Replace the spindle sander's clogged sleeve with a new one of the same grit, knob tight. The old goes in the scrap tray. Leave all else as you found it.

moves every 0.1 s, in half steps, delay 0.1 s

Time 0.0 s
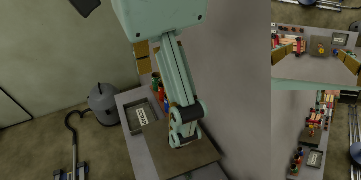C544 R502559300500600500475500597176e411432237

hold
B500504500
B500514500
B499528500
B498542500
B499552500
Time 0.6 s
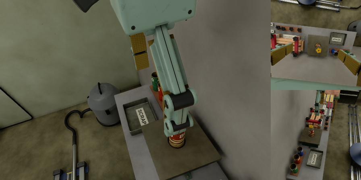C544 R500559307500600501475499597176e409432242

B499558499
B498559499
B498556500
B499550500
B499540500
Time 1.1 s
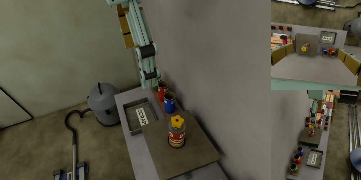C544 R491559335500600500475500597176e401432270

B499527500
B499513500
hold
hold
hold
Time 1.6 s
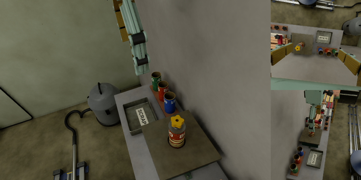C544 R489559344500600499475501597176e398432283

hold
hold
hold
R500500500500520500486
R500500500500542500472
R500500500500564500500
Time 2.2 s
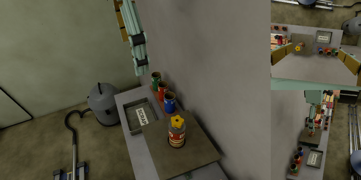C544 R489559344500600500480500598176e398432282

R500500500500576500464
R500500500500580500500
R500500500500582500500
R500500500500582500486
R500500500500582500500
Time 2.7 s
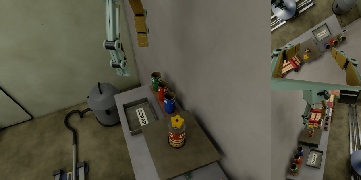C544 R489559344500600500545500589133e398432282

R500500500500582500481
R500500500500582500500
R500500500500582500500
R500500500500582500485
R500500500500582500500
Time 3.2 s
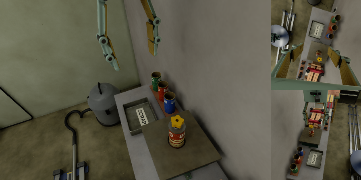C544 R489559344500600500594500534105e398432282

R500500500500580500480
R500500500500568500500
R501502498500554500481
R508508493500534500500
R518518482500522500500
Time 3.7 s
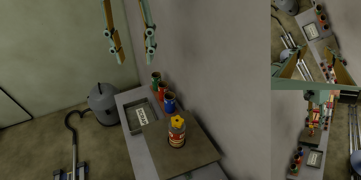C544 R489559344500600500595500469067e398432282

R535536464500520500500
R546550447500528500500
R555562439501534498500
R557566439501536498500
R554572440501536498500
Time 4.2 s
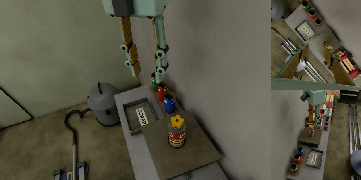C544 R498569334499600500585501447062e406436279

R553578442498536499500
R546576447499534497500
R541574456499532497500
R528558467499524497500
R519538481499516497500
